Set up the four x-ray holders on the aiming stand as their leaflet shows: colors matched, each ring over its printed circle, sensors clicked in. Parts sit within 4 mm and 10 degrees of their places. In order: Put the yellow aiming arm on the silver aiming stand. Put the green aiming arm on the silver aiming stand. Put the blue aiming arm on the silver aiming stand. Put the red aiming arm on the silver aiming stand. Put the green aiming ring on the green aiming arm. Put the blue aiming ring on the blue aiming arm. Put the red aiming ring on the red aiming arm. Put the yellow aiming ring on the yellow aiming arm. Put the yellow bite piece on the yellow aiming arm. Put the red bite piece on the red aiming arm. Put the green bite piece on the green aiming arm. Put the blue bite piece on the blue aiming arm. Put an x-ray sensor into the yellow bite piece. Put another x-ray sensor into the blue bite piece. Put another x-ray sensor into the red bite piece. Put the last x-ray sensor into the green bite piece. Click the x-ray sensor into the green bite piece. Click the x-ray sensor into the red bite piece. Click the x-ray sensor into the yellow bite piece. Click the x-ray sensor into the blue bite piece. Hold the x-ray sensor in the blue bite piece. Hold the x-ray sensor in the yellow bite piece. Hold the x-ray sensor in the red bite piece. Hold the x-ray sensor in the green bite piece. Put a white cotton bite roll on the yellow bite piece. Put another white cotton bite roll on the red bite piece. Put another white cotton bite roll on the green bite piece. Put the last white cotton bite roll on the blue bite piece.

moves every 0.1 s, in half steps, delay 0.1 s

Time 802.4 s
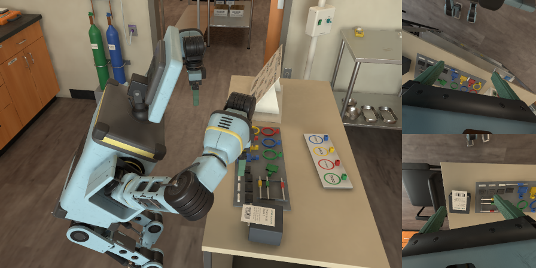C537 R524677448500600499490501599110e488648385 L488667536501600499489501599110e467642604

hold
R500496500e507508499 L500496500
R500484500e518514502 L499484499e516502496
R497470500e525512504 L497470500e523498495
R500456500500500497500e524502508 L500458500501500499500e519484493
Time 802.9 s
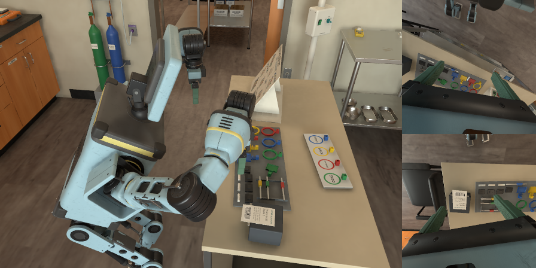C537 R524675448500600499490501599110e489650386 L488665536501600499489501599110e468642604

R500446500e517486509 L499448499500500497500e513474490
R497448500e505470509 L496448498e509470492
R497452500e497460506 L497452500e504468493
R497458500e494458503 L499460501e502466496
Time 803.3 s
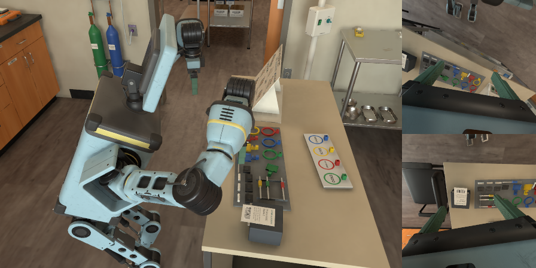C537 R523663448501600500490501599110e493647387 L487653536502600499489501599110e471637602

R500456500e491456503 L500458500501500499500e499464496
R500456500e491456503 L499456499e496462496
R499458501500500497500e491458503 L499458499e493460496
R499456501e489456502 L497458500e489458497
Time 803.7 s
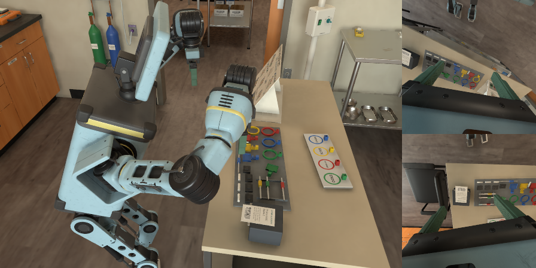C537 R523653448501600499490501599110e491637388 L487644536503600500489501599110e471629601

R500460500e489458502 L499460501e487460498
R500460500e489458505 L500460500e484458498
R501462499e486458508 L503460500e483458497
R503470500500500503500e483460508 L504468499499500501500e479462498
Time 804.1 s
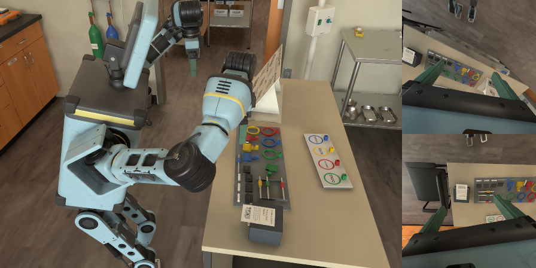C537 R523644448502600500490501599110e489628389 L486635536503600500489501599110e468619600

R506488500e486470508 L506484500e483474500
R507504502500500503500 L507500502500500503500e491492503
R506510500 L507508502
hold
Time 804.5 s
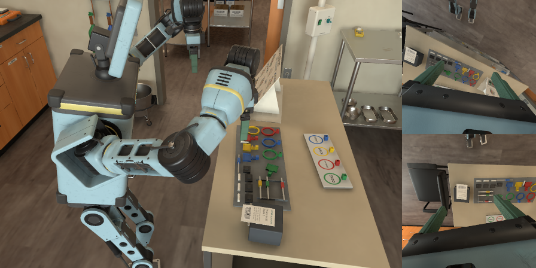C537 R524643449499600499490500599110e486622390 L488633536500600499489501599110e464614600

hold
hold
L499490501507498499500e492478491
L503484506517496495500e481454482
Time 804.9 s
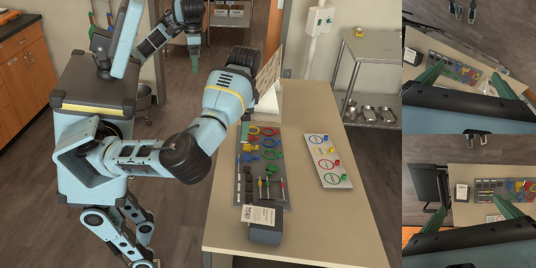C537 R524642448500600500490500599110e486622390 L488632536501600499489501599110e465614600

Re499500499 L503484509531492490500e463424469
L502488511546488487500e450406453
L501494513548486487500e455416444
L501500513543486487500e462434448
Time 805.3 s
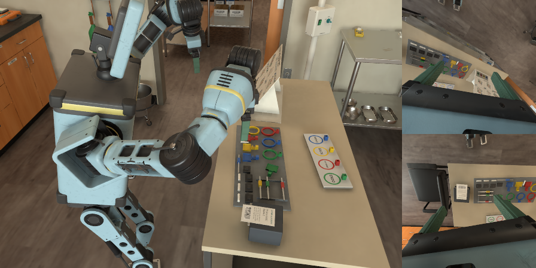C537 R524642448500600500490500599110e486622390 L488629538507596527481475595110e458600594

L501508510529490492500e481466465
L500506506516496493500e492484480
L500508503507498499500
L500502500
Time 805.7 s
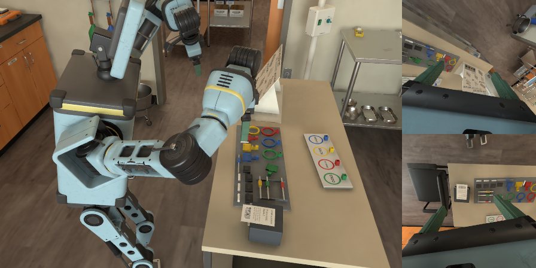C537 R524642448500600500490500599110e487623390 L489631539509589545474459587110e453591585

hold
hold
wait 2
R500500500 L499498501501500499500
hold
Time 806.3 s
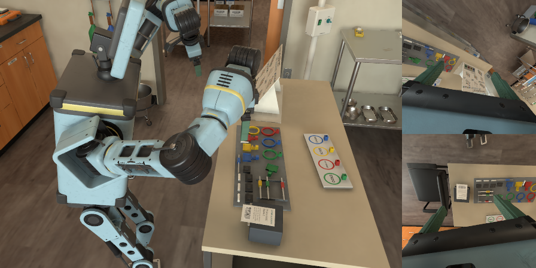C537 R524642448500600500490500599110e487623390 L489631539509589545474458587110e453591585

L500500500
hold
hold
L498504510497500500500
L496512525
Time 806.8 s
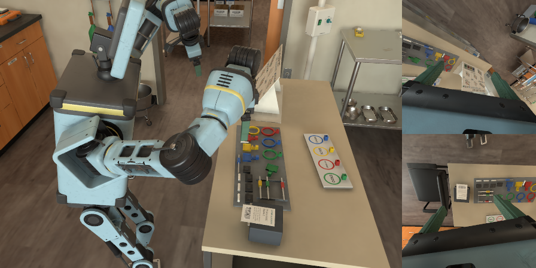C537 R524642448500600500490500599110e486623390 L489631540510588546473458587110e453591585

L493530548496502501500
L491548566491504503500
L489560579490504504500e476544586
L488568586491502503500
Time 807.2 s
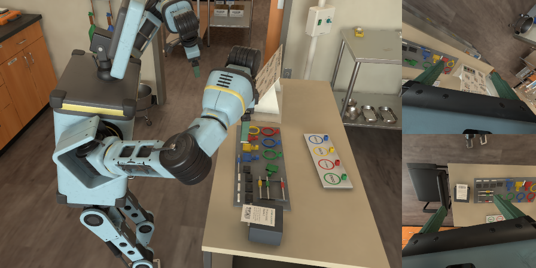C537 R524642448500600500490500599110e486623390 L487639551510591541475462589110e451596596

L488572586491504503500
L489574585490504504500
L489574585490504504500
L489572585491502503500
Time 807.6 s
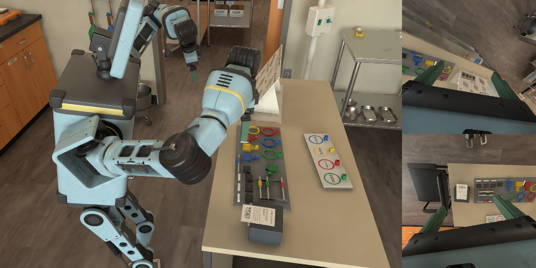C537 R524642448500600500490500599110e486623390 L485655570508593535478468592110e444609616

L489574585490502501500e437574565
L489574582490504501500
L491572578491504503500
L491568572493502501500
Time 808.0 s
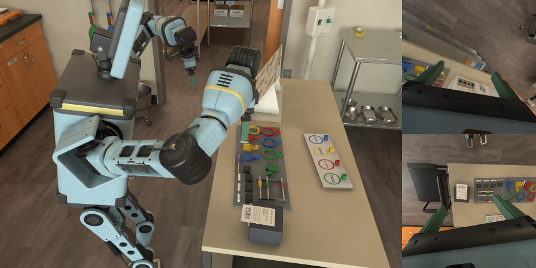C537 R524642448500600500490500599110e486623390 L483669586508596528481473594110e431626630

L491560561493502501500
L493548548496502501500
L496534531
L498522516499500501500
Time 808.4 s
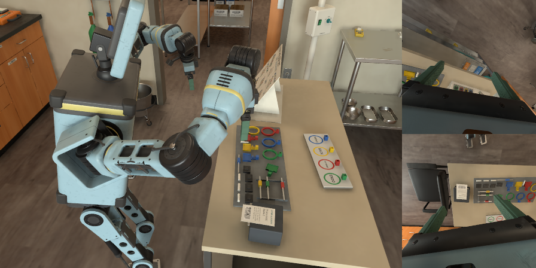C537 R524642448500600500490500599110e486623390 L481684601507597524482478596110e419640637

L500510506
hold
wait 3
R500502503501502501500
R500506508503506503500
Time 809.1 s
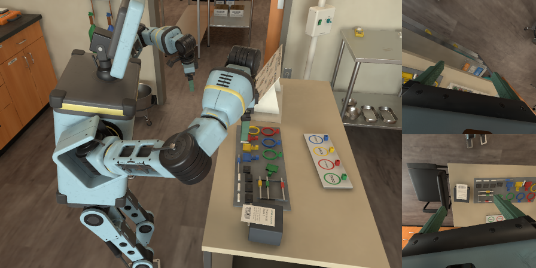C537 R524642448500600500490500599110e486623390 L481686602506597523483478596110e417642637

R500510511506508503500
R500512514507510504500
R497512517508512506500e500500500
R497516523510514507500
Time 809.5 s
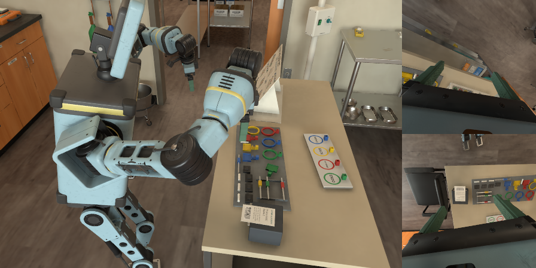C537 R524644451498600503495497600110e487624391 L481686602506597523483478596110e417642637

R496516525511518509500
R495522530512520510500e504506502 L500502500
R495520532514524512500e501506499
R493520534514528515500e503512497
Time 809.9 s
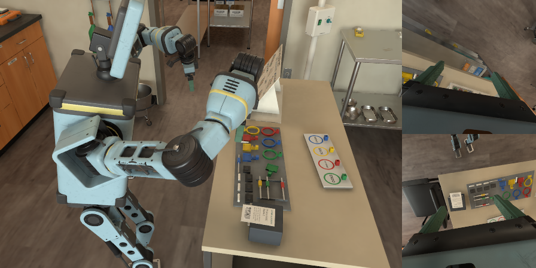C537 R523648456492599512509489599110e488625391 L481686602506597523483478596110e417641637

R492522538516530517500e504512499
R490526542516532520500e504514499
R490522545516536523500e503514497
R492522546518538527500e506514500
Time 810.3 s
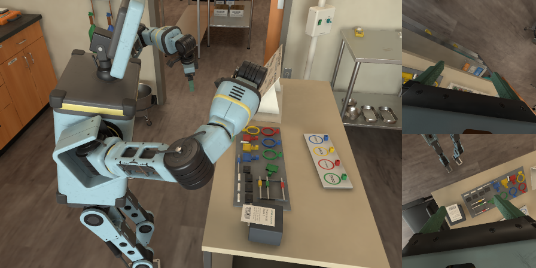C537 R521653464484595525532481593110e488627391 L481686602506597523483478596110e417641637

R491522549518542530500e507516502
R491516549516544534500e504516499
R490516551516546537500e504518499
R491514552516548543500e504522496
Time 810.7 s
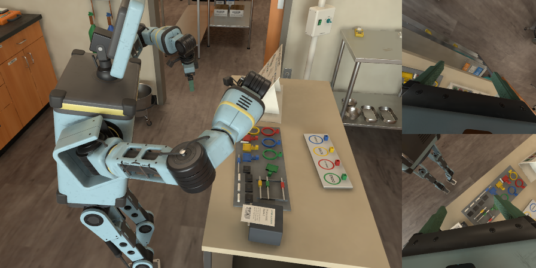C537 R520657475474587543563482575110e490630391 L481686602506597523483478596110e417641637

R491500552517550547500e503518497
R490488553517550553500e503518497
R488468555520548556500
R487458553519546561500
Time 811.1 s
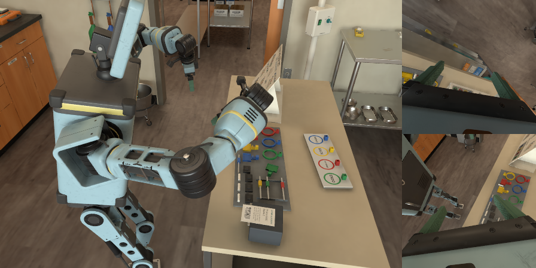C537 R518657487467570564589502545110e490634391 L481686602506597523483478596110e417641637

R490442551519544567500
R493432548519544573500
R500432541519542578500
R507430534519538584500
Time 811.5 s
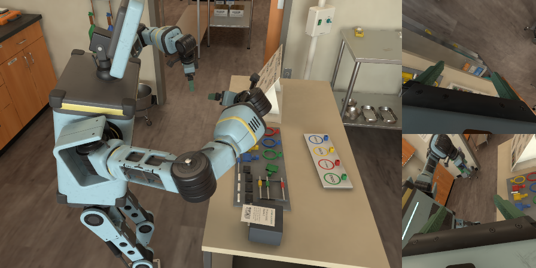C537 R515646498464542583588544516110e491637390 L481686602506597523483478596110e417641637

R515428527517534588500
R522432520517532591500
R531436512516528595500
R538442508517524600500
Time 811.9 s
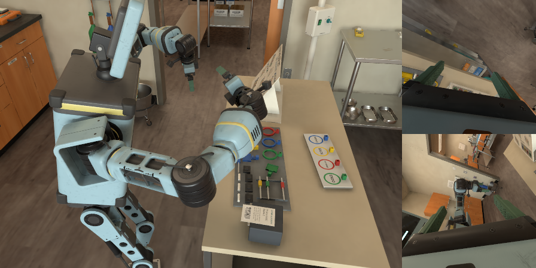C537 R518630505472508596546589506110e491640389 L481686602506597523483478596110e417641637

R544448503517520602500
R550458497518516604500
R554466493518514607500
R555480492518510607500e500522494
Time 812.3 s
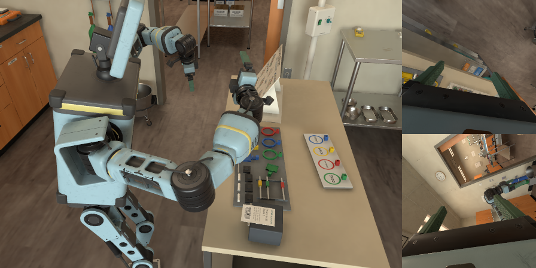C537 R528619505492482598472595515110e490643387 L481686602506597523483478596110e417641637

R557488488520508605500e500524494
R566502485521508607500
R567510484522510605500
R568528482522510608500
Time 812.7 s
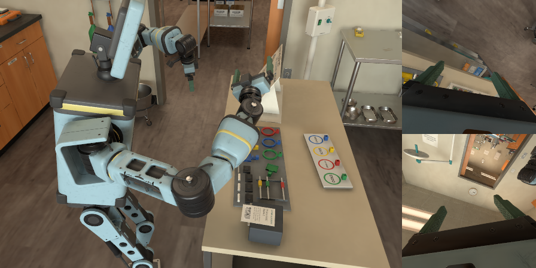C537 R541616503518472594415543529110e490647386 L481686602506597523483478596110e417642637

R566540482524510607500
R558548483527510604500
R549558484525510603500e501516501
R540564484525510600500e499506499
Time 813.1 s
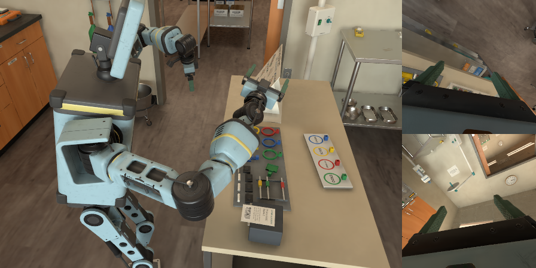C537 R555624499545481587415462536110e491651386 L481686602506597523483478596110e417642637

R532566484525512597500
R523578487523514597500
R517582486520516594500e503508503
R519592485516520595500
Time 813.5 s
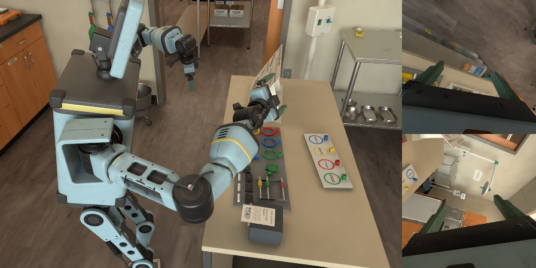C537 R562639496557505582467410528110e491654387 L481686602506597523483478596110e417641637

R522596482509524588500
R519594482503526582500
R512590481499526575500
R502582482498524568500
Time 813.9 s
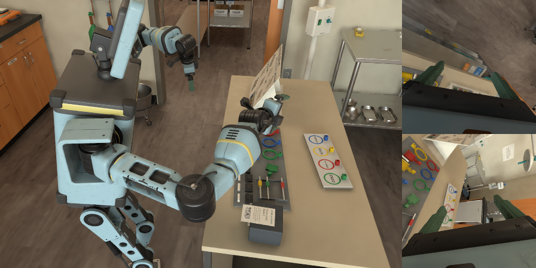C537 R567659493556537574536409519110e492655389 L481686602506597523483478596110e417642637

R492574483497522564500
R485566484497522561500
R479558487496520556500
R478550488494518552500
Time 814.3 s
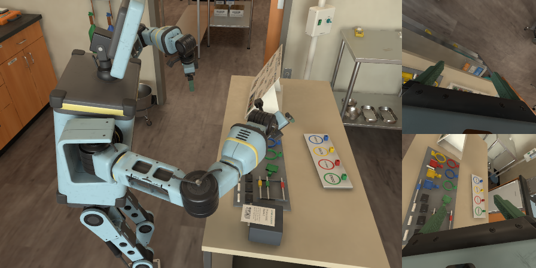C537 R566674489545561566574433511110e494656394 L481686602506597523483478596110e417642637

R475542488494518547500
R473534489495516541500e505494511
R475528491495512538500e504494513
R476524492495510532500
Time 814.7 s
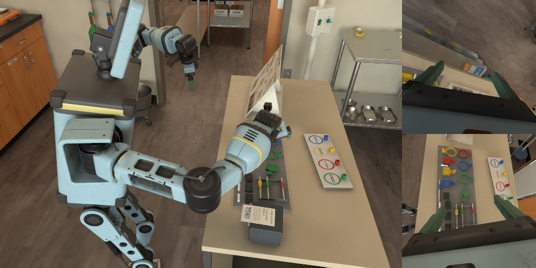C537 R560685487525578558595470500110e496656397 L481686602506597523483478596110e417642637

R478520494495510530500
R480516494495508524500
R483510494497508520500
R486508497498506516500
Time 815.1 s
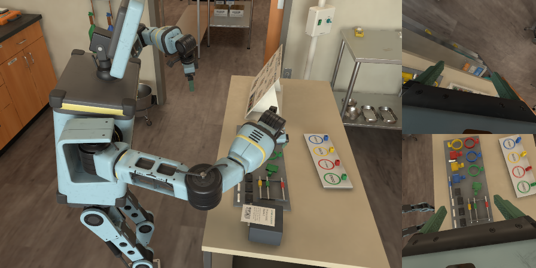C537 R555690485511584554599492494110e497655399 L481686602506597523483478596110e417641637

R490506498497504511500
R494504500498502507500
R497500500500500503500
hold
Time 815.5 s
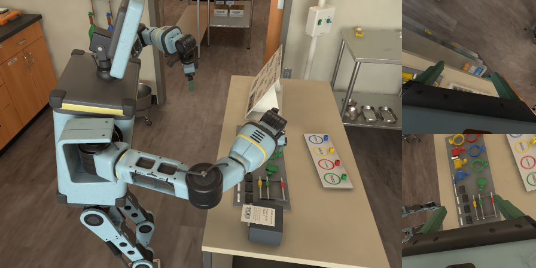C537 R553691485505585552600500490110e497656400 L481686602506597523483478596110e417641637

hold
hold
R500514500
R500534500500500500464
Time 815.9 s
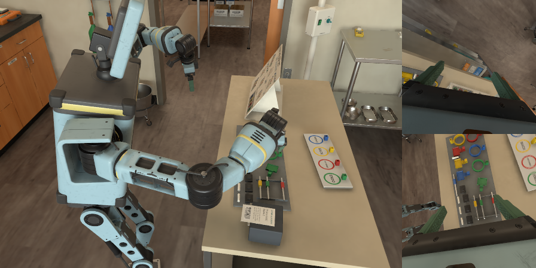C537 R553691484504585552600501491110e497656400 L481686602506597523483478596110e417641637

R500568500
R500596500500500500460
R500616500500500500460e496552501
R500618500500500500460e494550505
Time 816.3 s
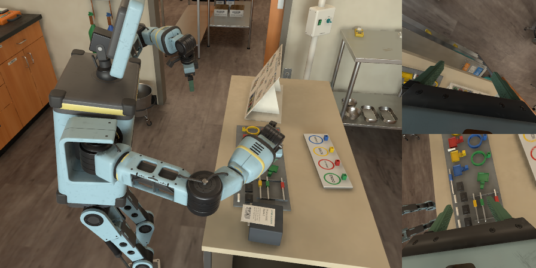C537 R553708484504585552600501491073e497663400 L481686602506597523483478596110e417641637

R500606500500500500472e494548508
R500582500e493538510
R499558499
R500532500
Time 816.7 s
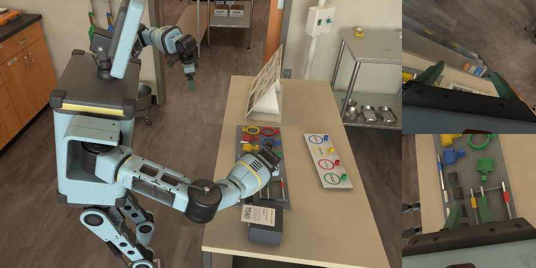C537 R553729484504585552600501491038e495673402 L481686602506597523483478596110e417642637

R499516501
R500508500
hold
hold
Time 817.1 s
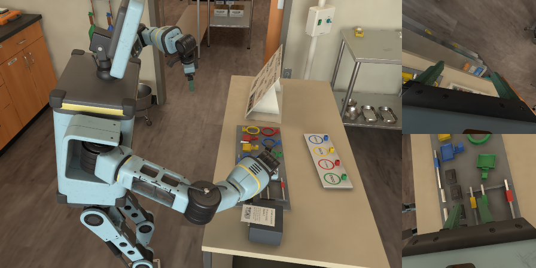C537 R553732484504585552600501490038e495675403 L481686602506597523483478596110e417641637

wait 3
R500490497
R502482490499500499500
R505482476496502498500
R507490466
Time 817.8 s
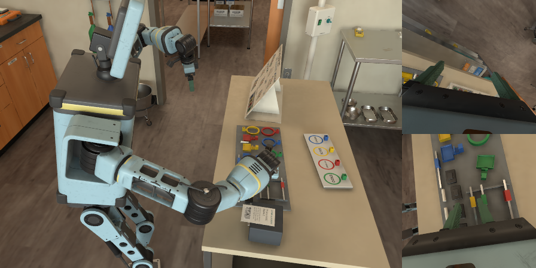C537 R553730483505585552600500490038e495674402 L481686602506597523483478596110e417641637

R506500472497502500500
R503508486
R502508496
R501504499
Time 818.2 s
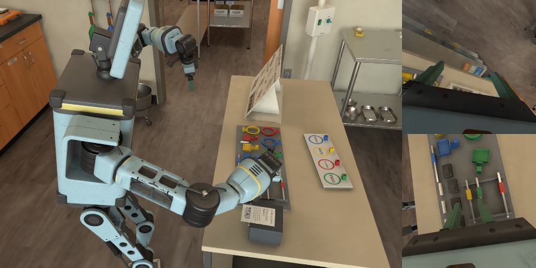C537 R554730478506587550599500489038e494673399 L481686602506597523483478596110e417641637

hold
hold
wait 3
R500504503500500500474
R498510504
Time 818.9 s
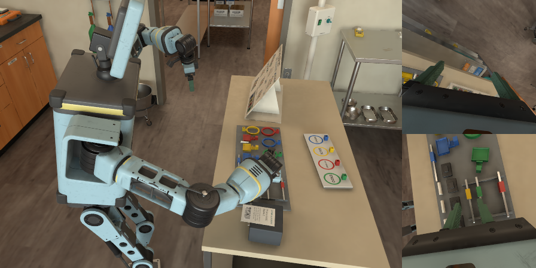C537 R555731478506587550599500489038e494673399 L481686602506597523483478596110e417641637

R500522503
R499532501
R499538501
R500538500
